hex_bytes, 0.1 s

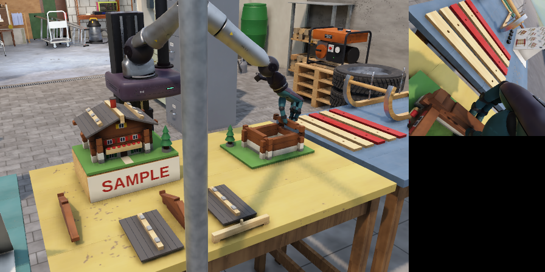R 329 503 1369, 1 97 -24, 89 10 45, 13, tips 15 30 124, 24 58 125, 7 58 125, -10 43 56, -22 42 51. Base. Camera 616, 0 38 92, 100 0 0

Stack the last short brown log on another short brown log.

8128138567C07FC7EFFFA800800800800800800800800800800800800800800800800800800
